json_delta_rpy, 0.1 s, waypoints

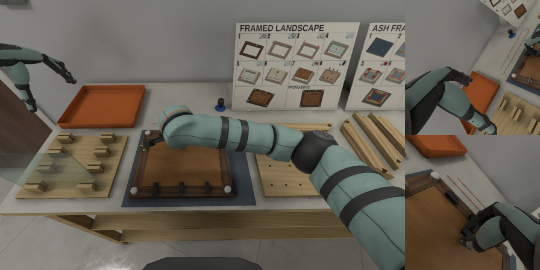R 494 63 882, -2 0 -100, 100 1 -2, 16, tips 13 25 104, 18 53 105, 3 54 105. L 459 317 1102, 0 0 -100, -95 30 0, 81, tips 13 10 103, 18 -89 104, 3 -89 105. Base. Head 0 41. Camera 161 2 1327, 63 0 -78, 0 -100 0

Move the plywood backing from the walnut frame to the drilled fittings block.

{"right": {"position": {"x": 0.4, "y": -0.8, "z": -1.4}, "rotation": {"roll": -0.1, "pitch": 0.3, "yaw": 0.0}, "grip": 0.14, "thumb": {"thumb_x": 0.0, "thumb_y": 3.0, "thumb_z": 0.0}, "index": {"index_x": 0.0, "index_y": -2.9, "index_z": -0.3}, "middle": {"middle_x": 0.0, "middle_y": -4.0, "middle_z": 0.0}}, "left": {"position": {"x": 0.4, "y": -0.1, "z": -0.1}, "index": {"index_x": 0.1, "index_y": 0.0, "index_z": 0.0}}, "base": {"forward": 0.0, "left": 0.5, "turn_left": 0.0}, "head": {"pan": 0.4, "tilt": 0.1}}
